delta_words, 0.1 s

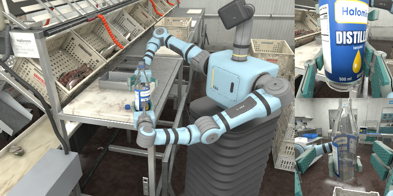R -33 453 957, 1 -6 -100, -100 0 -1, 105. L -37 520 903, -7 -1 100, 100 2 7, 64. Camera 708, -1 48 88, 100 3 0

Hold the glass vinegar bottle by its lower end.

R down 1 away 7 tipaway 0 L right 1 up 1 near 1 tipaway 0 close 10
